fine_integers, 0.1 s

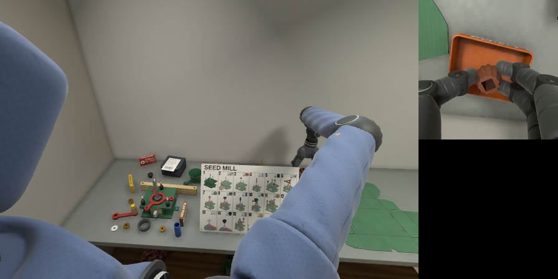R 967 -599 64, 0 -1 -100, -17 99 -1, 23, tips 0 -26 175, 15 19 177, -15 21 177. Base. Camera 10 -239 798, 84 16 -51, 19 -98 -1
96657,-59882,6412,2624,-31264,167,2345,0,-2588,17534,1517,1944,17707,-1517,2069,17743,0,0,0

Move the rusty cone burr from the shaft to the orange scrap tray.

96901,-59829,4871,2631,-31269,182,884,0,917,15832,1517,-761,16476,-1517,-1322,16047,9,-11,-4
